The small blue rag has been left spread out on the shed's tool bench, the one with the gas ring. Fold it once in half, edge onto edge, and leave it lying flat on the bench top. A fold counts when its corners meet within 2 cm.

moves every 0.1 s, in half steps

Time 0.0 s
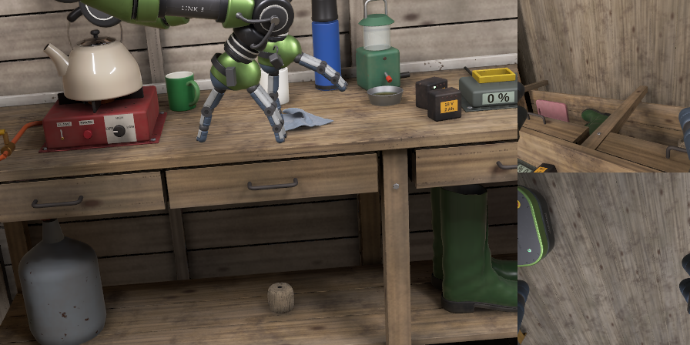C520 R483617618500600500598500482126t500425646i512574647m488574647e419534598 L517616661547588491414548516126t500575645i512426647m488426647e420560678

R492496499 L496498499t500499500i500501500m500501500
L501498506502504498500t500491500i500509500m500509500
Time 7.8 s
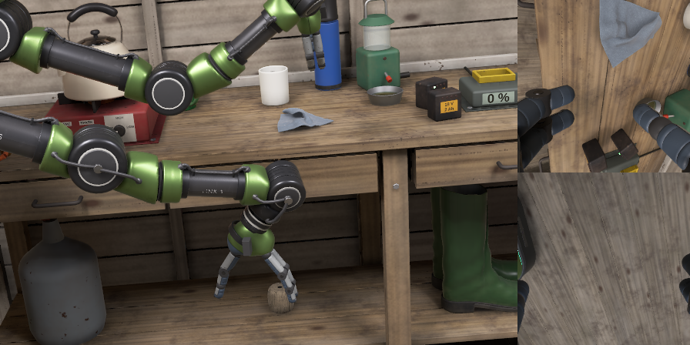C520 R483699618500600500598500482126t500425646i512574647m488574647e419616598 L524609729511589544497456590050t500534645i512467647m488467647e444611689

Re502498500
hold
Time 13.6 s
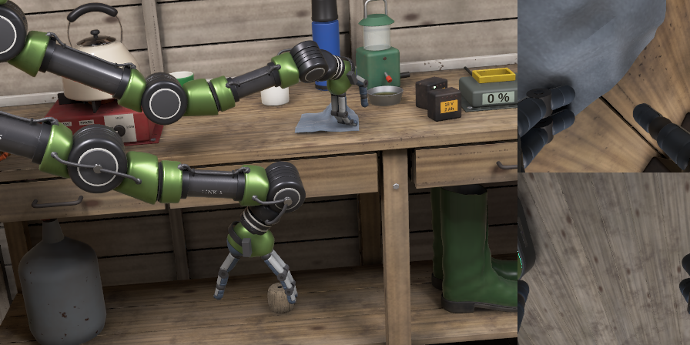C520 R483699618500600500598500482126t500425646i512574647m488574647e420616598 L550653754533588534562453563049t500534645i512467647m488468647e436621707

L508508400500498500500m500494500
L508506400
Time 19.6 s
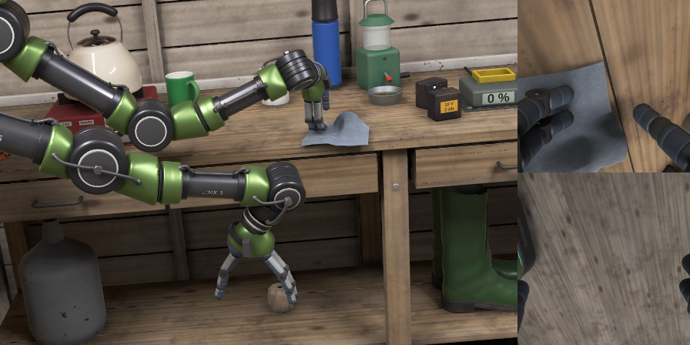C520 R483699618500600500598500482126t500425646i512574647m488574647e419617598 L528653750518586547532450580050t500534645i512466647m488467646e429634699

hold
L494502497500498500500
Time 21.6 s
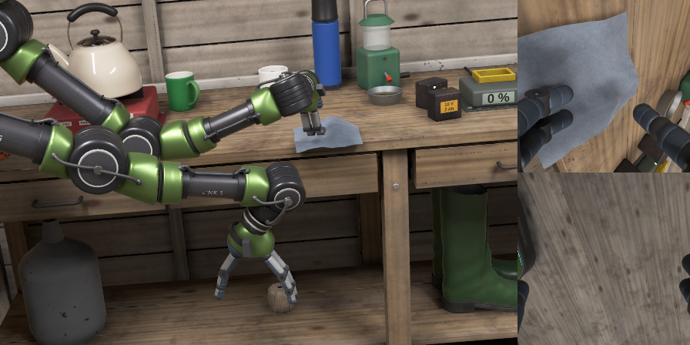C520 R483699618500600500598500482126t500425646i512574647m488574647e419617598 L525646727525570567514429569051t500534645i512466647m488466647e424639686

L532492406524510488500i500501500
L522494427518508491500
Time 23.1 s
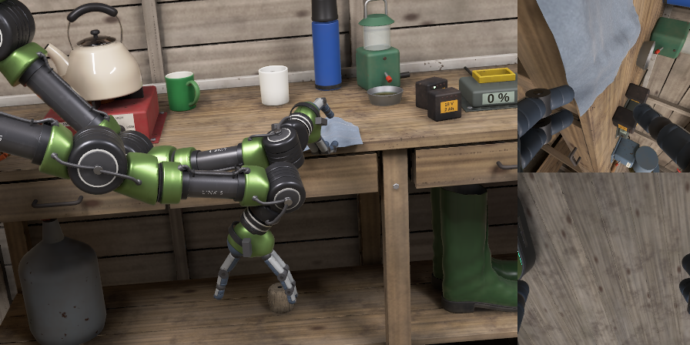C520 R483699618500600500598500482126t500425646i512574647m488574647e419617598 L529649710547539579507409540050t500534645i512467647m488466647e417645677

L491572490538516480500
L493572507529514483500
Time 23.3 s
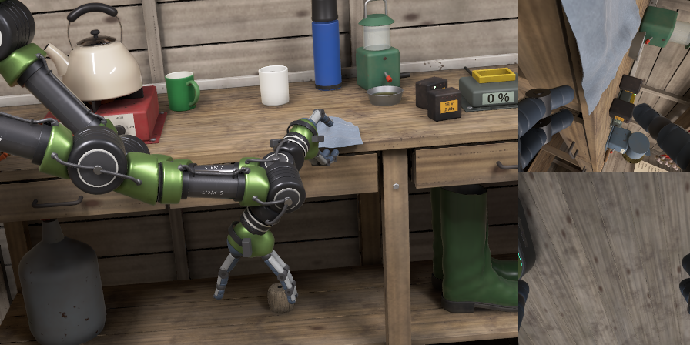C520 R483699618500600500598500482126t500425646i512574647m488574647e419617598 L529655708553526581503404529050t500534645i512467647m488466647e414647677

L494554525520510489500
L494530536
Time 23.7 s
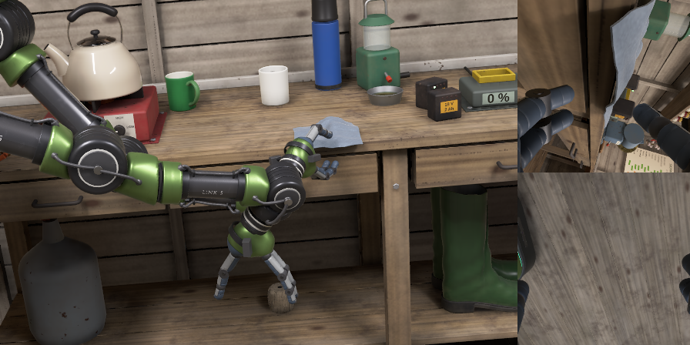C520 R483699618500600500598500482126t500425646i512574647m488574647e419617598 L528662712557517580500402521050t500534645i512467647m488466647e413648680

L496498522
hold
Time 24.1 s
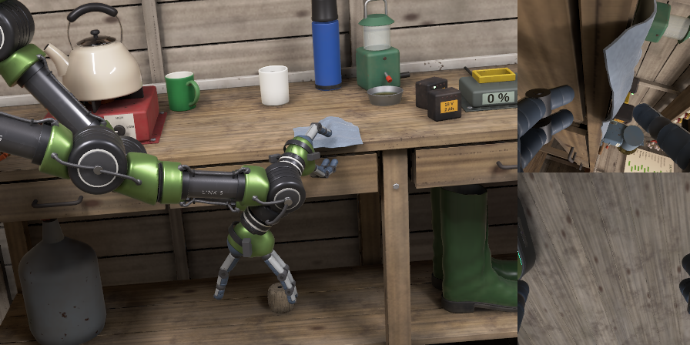C520 R483699618500600500598500482126t500425646i512574647m488574647e419617598 L528662716557517580500402521050t500534645i512467647m488466647e413649681

hold
L498492498t500495500i500506500m500505500
L500488498
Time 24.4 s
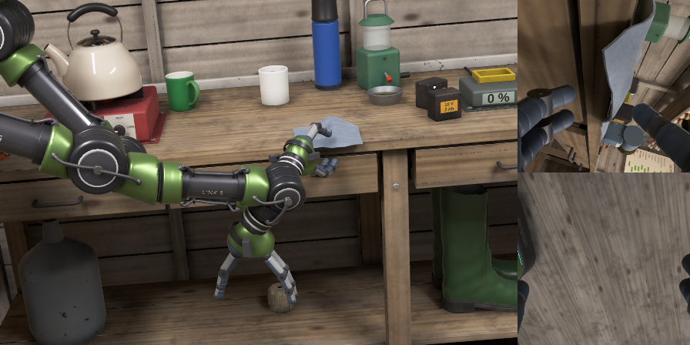C520 R483699618500600500598500482126t500425646i512574647m488574647e419617598 L528661716557517580500402521046t500532646i512469647m488468647e413649681

L500486498t500495500i500506500m500505500
L500486498t500495500i500506500m500505500
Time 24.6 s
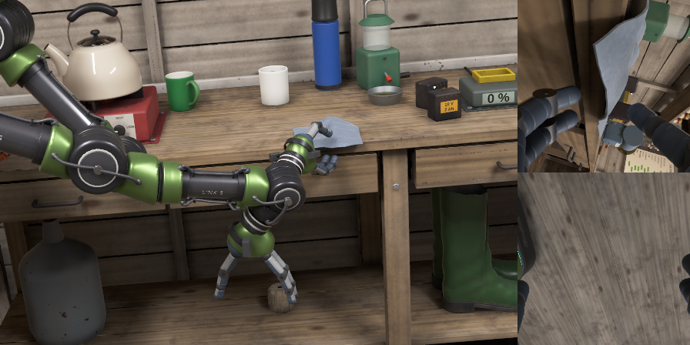C520 R483699618500600500598500482126t500425646i512574647m488574647e419617598 L528660716557517580500402521040t500529646i512473647m488471647e413649681

L500486500t500495500i500506500m500505500
L500484500t500495500i500506500m500505500
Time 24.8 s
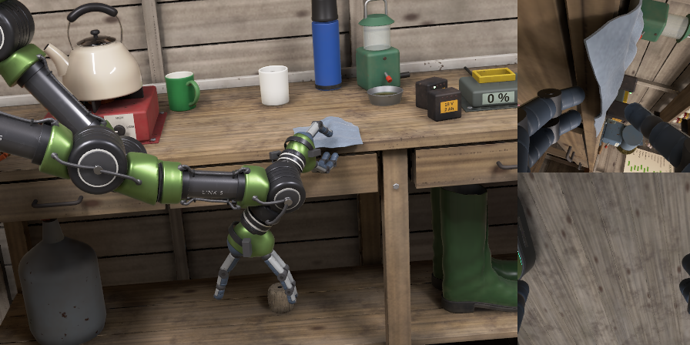C520 R483699618500600500598500482126t500425646i512574647m488574647e419617598 L529660716557517580500402521035t500527646i512475647m488473647e413649681

L498484500t500495500i500506500m500505500
L498484498t500495500i500506500m500505500
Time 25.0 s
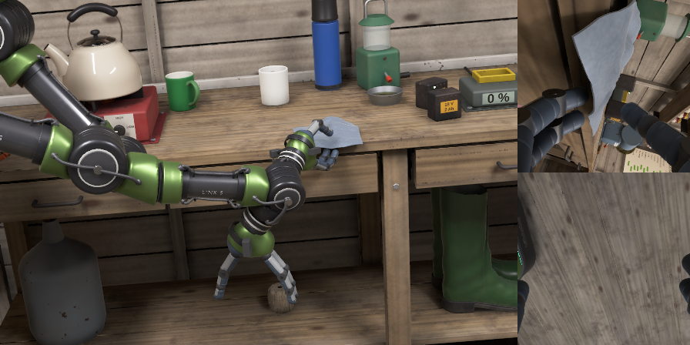C520 R483699618500600500598500482126t500425646i512574647m488574647e419617598 L529659716557517580500402521029t500524646i512479647m488476647e413649681

L498486498t500495500i500506500m500505500
L499486496t500495500i500506500m500505500
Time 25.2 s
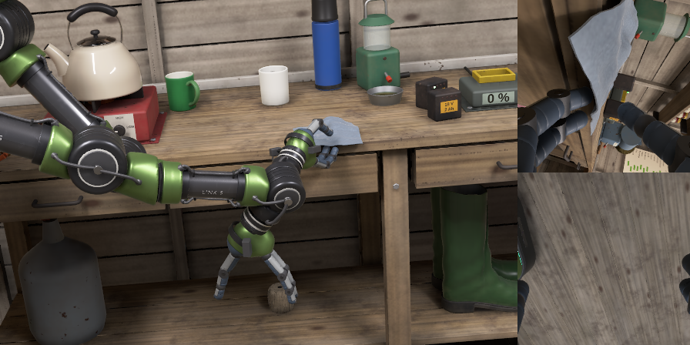C520 R483699618500600500598500482126t500425646i512574647m488574647e419617598 L529658716557517580500402521023t500521646i512482647m488479647e413649681

Lt500495500i500506500m500505500
Lt500495500i500506500m500505500
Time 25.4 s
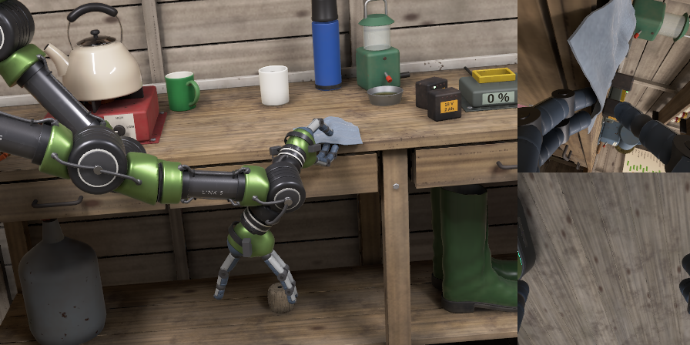C520 R483699618500600500598500482126t500425646i512574647m488574647e419617598 L529657715557517580500402521015t500517646i512487647m488483647e413649681

Lt500495500i500506500m500505500
Lt500495500i500506500m500505500
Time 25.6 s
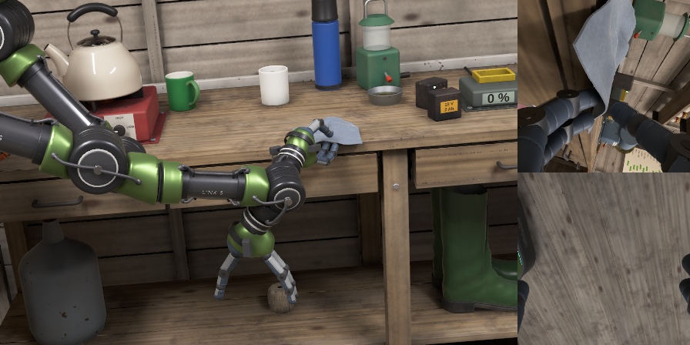C520 R483699618500600500598500482126t500425646i512574647m488574647e419617598 L529657715557517580500402521009t500514646i512490647m488486647e413649681

Lt500495500i500506499m500505500
Lt500495500i500507499m500505500
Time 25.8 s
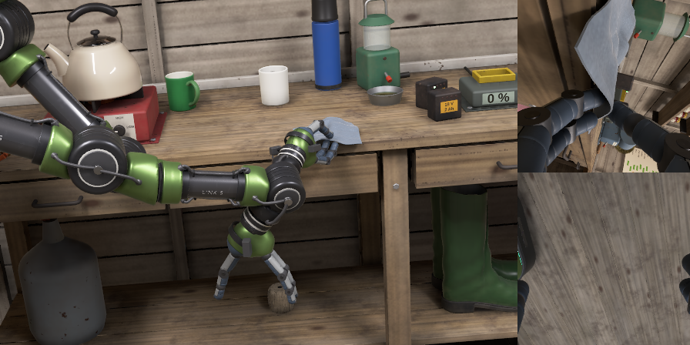C520 R483699618500600500598500482126t500425646i512574647m488574647e419617598 L529657715557517580500402521003t500511646i512493647m488488647e413649681

L498490502496494497500t500495500i500506500m500506500
L500482502491490494500t500495500i500505500m500506500
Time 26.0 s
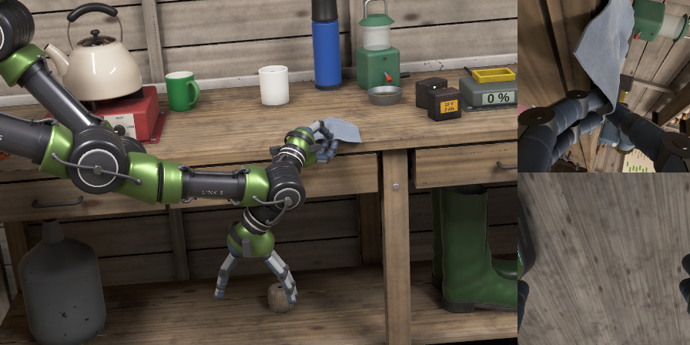C520 R483699618500600500598500482126t500425646i512574647m488574647e419617598 L529656715556517581499402522000t500509646i512496647m488492647e413649681

L499472504478488488500t500494500i500504500m500506500
L497464506462490482500t500493499m500506500
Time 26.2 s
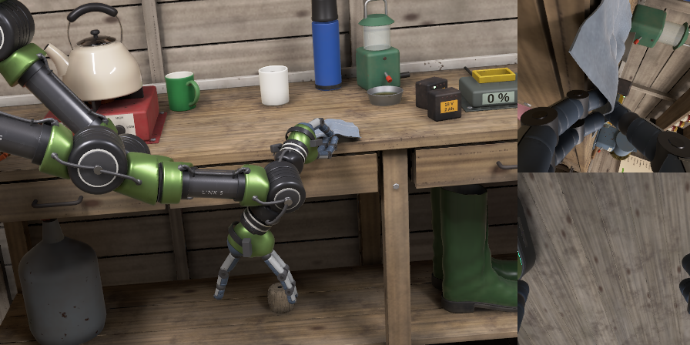C520 R483699618500600500598500482126t500425646i512574647m488574647e419617598 L529655716555519582496403525000t500508647i512495648m488494647e415647680

L496456512451490476500t500495499m500506500
L495454517443490474500t500492497i500508497m500505498
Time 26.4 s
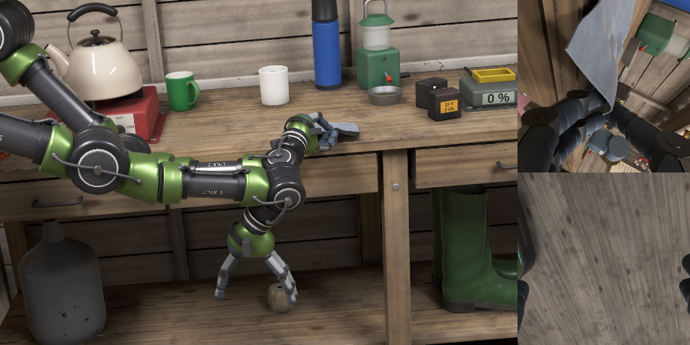C520 R483699618500600500598500482126t500425646i512574647m488574647e419617598 L529651717554528579488409541000t500508647i512495649m488495648e415647680

L496454524439490476500t500488494i500511495m500508496
L495458528437490477500t500484492i500513493m500511494
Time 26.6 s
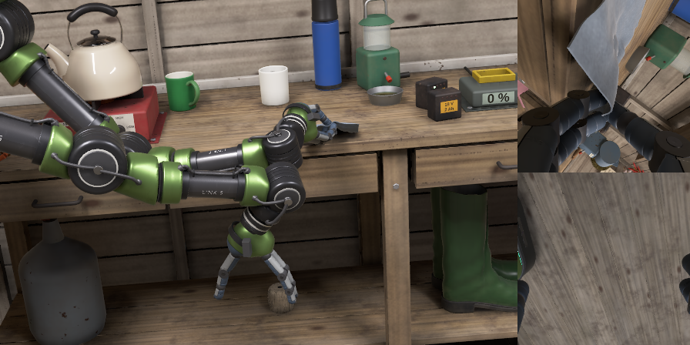C520 R483699618500600500598500482126t500425646i512574647m488574647e419617598 L529649718554535576482416552000t500507647i512496648m488495648e416646680

L495464528440492482500i500513494
L496472524449492488500m500510495
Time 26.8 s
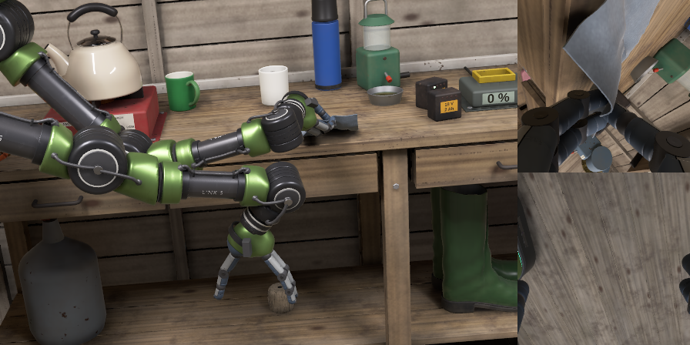C520 R483699618500600500598500482126t500425646i512574647m488574647e419617598 L528646721554547569475431567000t500506647i512496648m488496647e417645681

L498480514467496492500t500486493
hold
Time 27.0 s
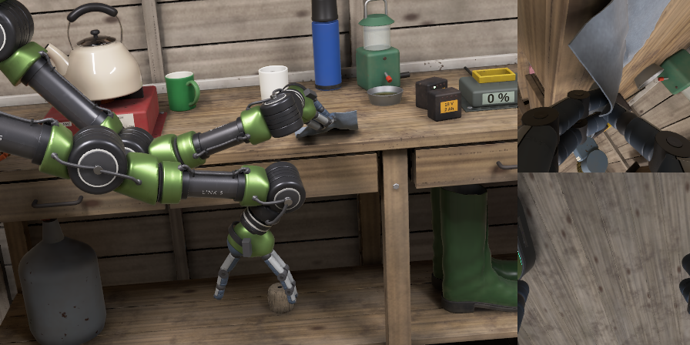C520 R483699618500600500598500482126t500425646i512574647m488574647e419617598 L528644722555553565473438573000t500506646i512496648m488496647e418644683

hold
hold
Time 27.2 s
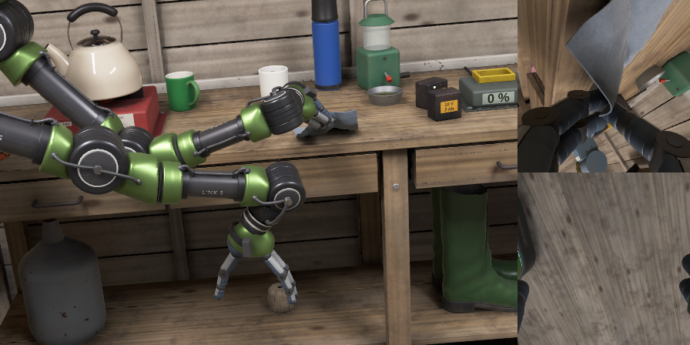C520 R483699618500600500598500482126t500425646i512574647m488574647e419617598 L528644723555553564472439574000t500506646i512496648m488496647e419644683

hold
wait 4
L498496502494500499500
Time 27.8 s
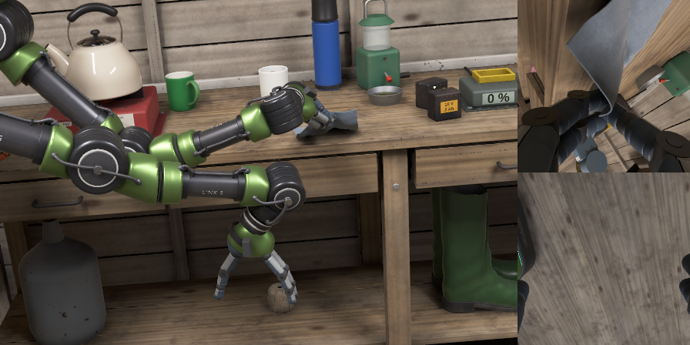C520 R483699618500600500598500482126t500425646i512574647m488574647e419617598 L528644723555553564472439574000t500506646i512496648m488496647e419644683

L499494504486498498500
L500488510472496495500
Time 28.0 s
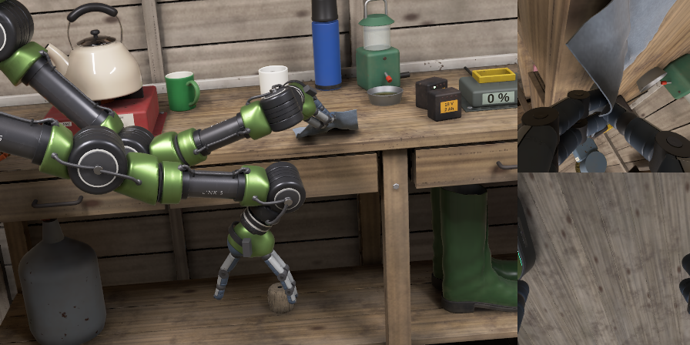C520 R483699618500600500598500482126t500425646i512574647m488574647e419617598 L529644723555556562472442577000t500506646i512496648m488496647e419644683

L501484516459494493500
L502480525445494491500
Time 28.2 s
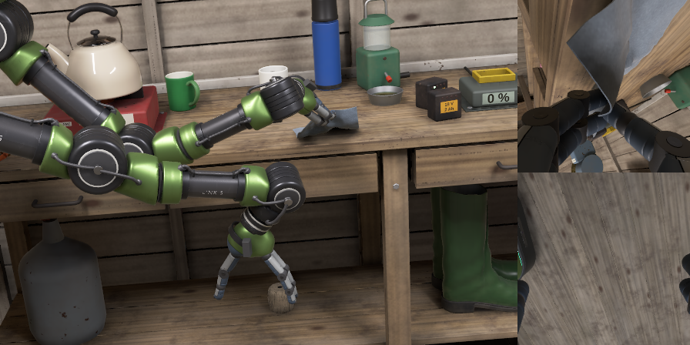C520 R483699618500600500598500482126t500425646i512574647m488574647e419617598 L529643724555562556469452582000t500506646i512496648m488496647e421643684

L501480533435494491500
L499480540430496493500
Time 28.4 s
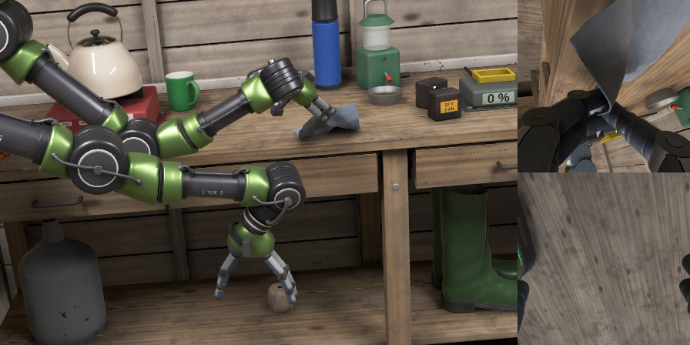C520 R483699618500600500598500482126t500425646i512574647m488574647e419617598 L529642727556570545466469589000t500506646i512496648m488497647e423641687

L496482546428498494500
L496488550426500494500
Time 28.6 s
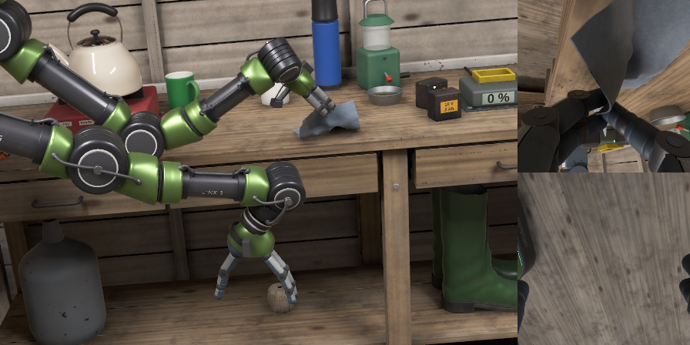C520 R483699618500600500598500482126t500425646i512574647m488574647e419617598 L529641731557576530465489593000t500506646i512496648m488497647e425639692

L495492552426500494500
L495500556426500496500
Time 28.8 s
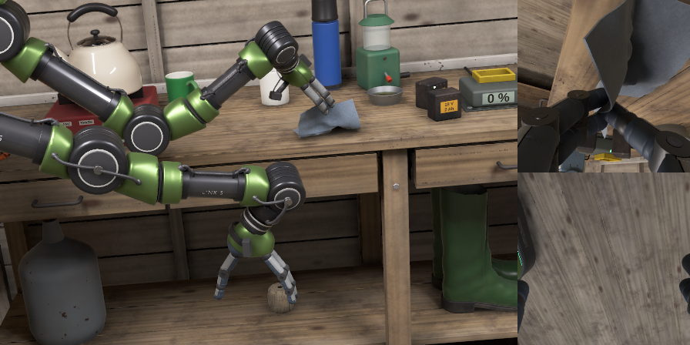C520 R483699618500600500598500482126t500425646i512574647m488574647e419617598 L529641735558580514465509593000t500506646i512496648m488497647e427636698

L495506558426500496500
L494516560426502496500
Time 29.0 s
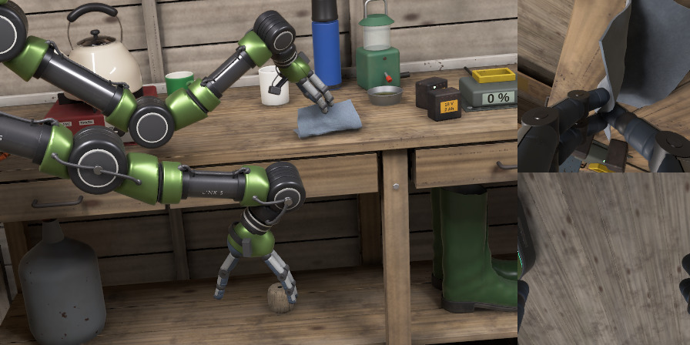C520 R483699618500600500598500482126t500425646i512574647m488574647e419617598 L529642739559581497465528589000t500506646i512496648m488497646e428634705

L495526558428502494500
L495538552434500495500
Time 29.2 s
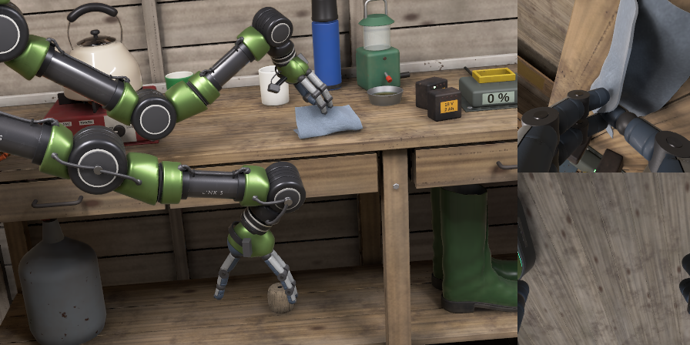C520 R483699618500600500598500482126t500425646i512574647m488574647e419617598 L529644743560579485466542584000t500506646i512496648m488498646e428631713

L495548544442500495500
L497546532456500497500
